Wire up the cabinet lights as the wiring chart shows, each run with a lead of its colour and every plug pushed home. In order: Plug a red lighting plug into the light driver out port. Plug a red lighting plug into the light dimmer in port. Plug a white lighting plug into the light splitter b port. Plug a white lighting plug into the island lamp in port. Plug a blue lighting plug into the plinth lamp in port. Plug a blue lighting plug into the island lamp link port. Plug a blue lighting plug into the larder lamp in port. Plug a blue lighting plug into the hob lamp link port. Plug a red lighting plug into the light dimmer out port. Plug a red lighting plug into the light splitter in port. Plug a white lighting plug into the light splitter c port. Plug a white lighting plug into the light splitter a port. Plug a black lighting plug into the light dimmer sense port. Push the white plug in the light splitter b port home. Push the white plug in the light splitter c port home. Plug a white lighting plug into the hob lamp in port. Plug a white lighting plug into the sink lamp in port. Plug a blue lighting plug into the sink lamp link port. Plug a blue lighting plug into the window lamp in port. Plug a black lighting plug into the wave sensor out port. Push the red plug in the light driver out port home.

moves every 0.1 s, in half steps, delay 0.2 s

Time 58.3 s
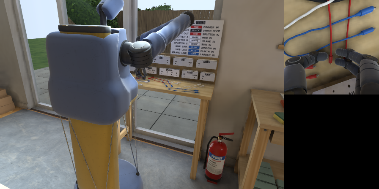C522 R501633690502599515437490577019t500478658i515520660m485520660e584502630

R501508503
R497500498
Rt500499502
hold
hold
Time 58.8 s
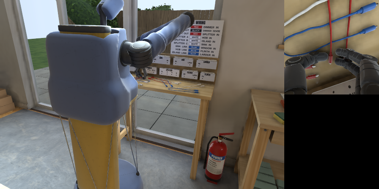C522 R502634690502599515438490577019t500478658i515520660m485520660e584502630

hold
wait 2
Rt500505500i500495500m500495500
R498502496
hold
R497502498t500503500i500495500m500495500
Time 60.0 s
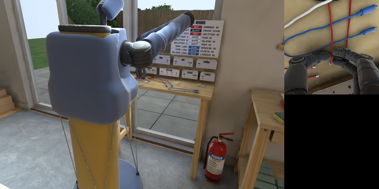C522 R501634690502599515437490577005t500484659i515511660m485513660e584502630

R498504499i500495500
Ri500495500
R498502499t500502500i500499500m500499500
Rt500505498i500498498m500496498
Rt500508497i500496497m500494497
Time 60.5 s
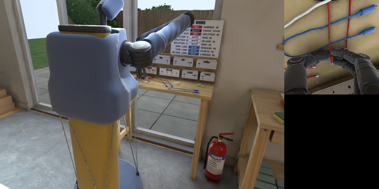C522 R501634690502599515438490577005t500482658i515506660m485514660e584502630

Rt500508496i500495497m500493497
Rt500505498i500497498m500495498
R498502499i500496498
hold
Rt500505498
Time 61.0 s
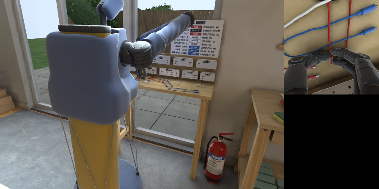C522 R501634690502599515437490577003t500484658i515506660m485513660e584502630

Rt500506498i500495498m500495498
Rt500507497m500494497
R498504499i500494497
Rm500493497
hold
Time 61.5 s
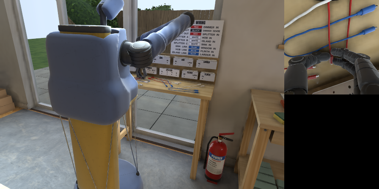C522 R501634690502599515437490577002t500485658i515507660m485513660e584502630

hold
hold
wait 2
R498502499
R498496499t500509496i500492497m500492496
R497488501t500509495i500492496
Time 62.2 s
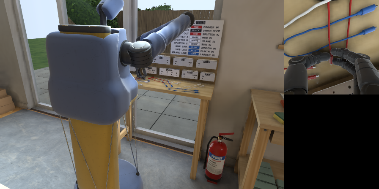C522 R501634690502599515437490577002t500485658i515506660m485513660e584502630

R495474501t500508496
R489464503500498500500t500509495m500492496
R482462508498492499500i500491495
R473466514498486496500t500510495
R459468522500478493500m500491496e450466522
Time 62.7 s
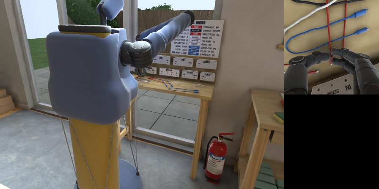C522 R500627691502599515436490576002t500485658i515506660m485512660e583498629

R443470529499470490500e432464532
R434480533499468490500e424472539
R435494536501468491500t500511493i500490494m500490494e428486539
R449504535500472493500t500511494i500490495m500491495e440494534
R468510535501478494500i500490494e457500526
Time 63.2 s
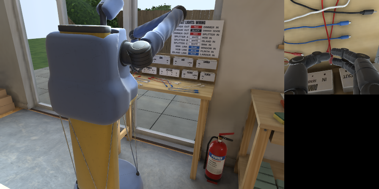C522 R486620699506599515418496557001t500485659i515506660m485512661e566491637

R488512540502484497500i500490495e473508519
R502514540501490498500e486512512
R507512532501494498500
R507508520
R505504512501498498500
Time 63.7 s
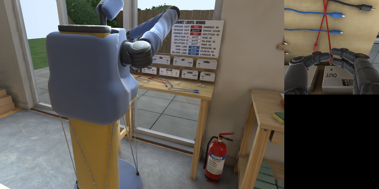C522 R483623709507599515411500545001t500486659i515506661m485512661e558493642

R500504507
R500502504
hold
hold
hold
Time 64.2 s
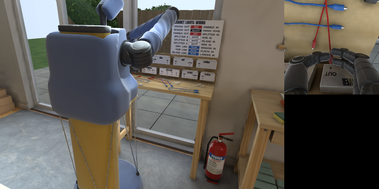C522 R484624711508598515410500544001t500486659i515506661m485512661e558493642

hold
hold
hold
hold
hold
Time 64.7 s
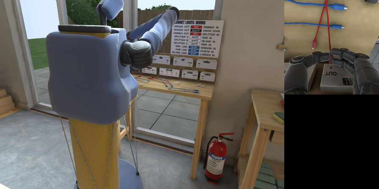C522 R484624711508598516410500544001t500486659i515506661m485512661e558493642

hold
Ri500490494m500490495
R499500502497498501500t500512493i500489493m500489494
R500498504494498503500
R499496506491500507500t500513492
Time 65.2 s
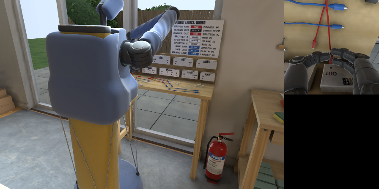C522 R484624711507599514410500544001t500486659i515506661m485512661e558493642

R500496504490500506500
R501498505
R500500507497500501500
R501502510
R503502511
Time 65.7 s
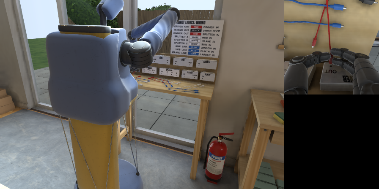C522 R485623713504600509410499544000t500486659i515506661m485512661e559495643

R502502508
R502502508t500514491i500487492m500488493
R504502509t500516490i500486491m500487492
R503502511t500517489i500485491m500485492
R505502512i500485490
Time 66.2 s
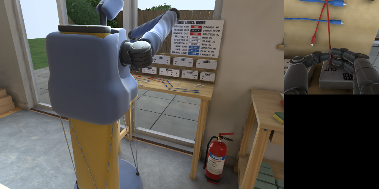C522 R486623715504600509410500544000t500486659i515506661m485512660e559495643

R505502515
R505502515t500518489e495496501
R498502499
hold
hold
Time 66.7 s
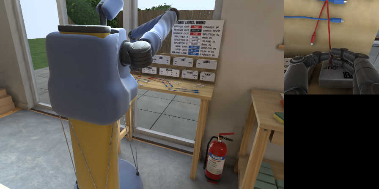C522 R486623716504600509410500544000t500486659i515505661m485511661e558495643

hold
hold
hold
hold
hold
R499502502
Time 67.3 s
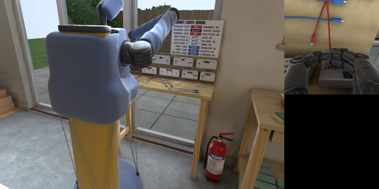C522 R486623716504600509410500544000t500486659i515505661m485511661e558495643

R501502503
R501502505
R502502508
hold
R503502511
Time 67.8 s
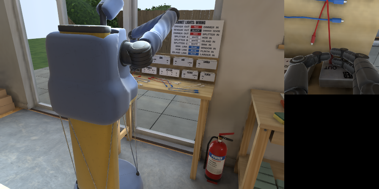C522 R486623716504600509410500544000t500486659i515505661m485511661e558495643

R505502512
R498502499
hold
hold
hold
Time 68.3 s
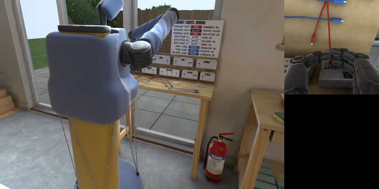C522 R486623716504600509410499544000t500486659i515505661m485511661e558495643

hold
hold
R498500499
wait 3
Rt500518488i500484490m500485491
R498502499t500514491i500490493m500489493
Rt500503496i500502496m500499496
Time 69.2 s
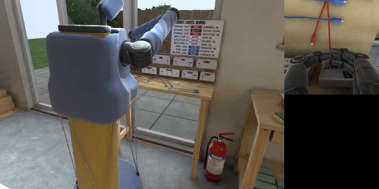C522 R486623716504600509410499544000t500486659i515505661m485512661e559495643

Rt500493500i500511499m500507499
Rt500491501i500512499m500509500
Rt500490501i500514500m500509500
R497502498t500496500i500508500m500505500
Ri500504500
hold
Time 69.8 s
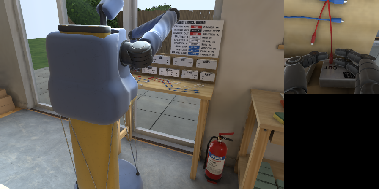C522 R486623716504600509410499544022t500477659i515521660m485521660e559495643

Rt500501500
R497500498
R495490492
R494476487
R496472479500504500500
R501480470502508501500
R507496460502516504500
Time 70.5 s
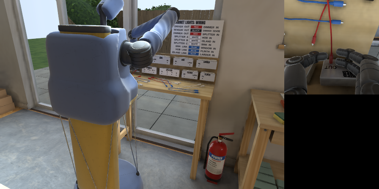C522 R485619713504600509411499545021t500478659i515521660m485521660e560493641

R514508448503522506500
R518516441503528506500e556512472
R520520438506528506500e552510470
R516526449504524505500
R513534466502520504500
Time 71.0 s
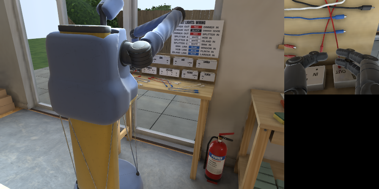C522 R490621700501599513422493562021t500478659i515521660m485521660e572494635

R509534484501514503500
R506532497502508501500
R503522502
R499514502500502500500
R497506501
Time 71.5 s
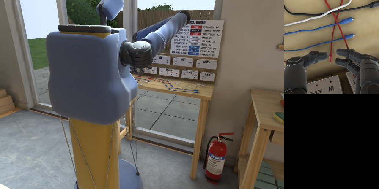C522 R492628696500599515430490570021t500478659i515521660m485521660e577500634

hold
hold
R500502500
R502506501500498500500
R501510503502496501500
R501510505i500499501
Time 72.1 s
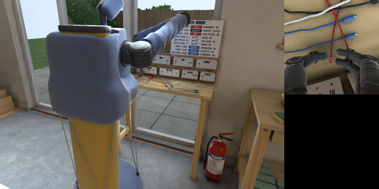C522 R493630696500599514430490570021t500478659i515521660m485521660e578501634

R501510505
R501510505
R502508504m500499500
R501506503
R499506502
